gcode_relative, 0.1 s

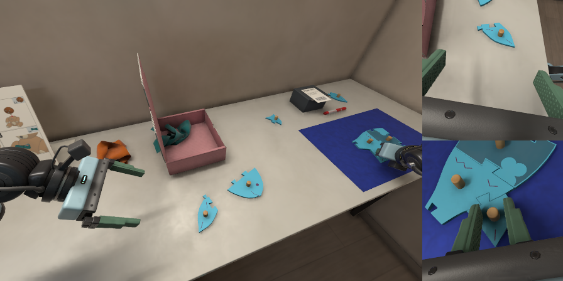R 610 -637 24, 66 -38 -65, -49 -87 1, 28. L 387 170 143, 15 -75 -64, -98 -18 -1, 110. Base. Head 0 46. Camera 203 0 509, 70 0 -72, 0 -100 0

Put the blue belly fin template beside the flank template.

T1 G91 G1 X-0.3 Y0.1 Z-0.3 A0.0 B0.0 C0.0 S32.0
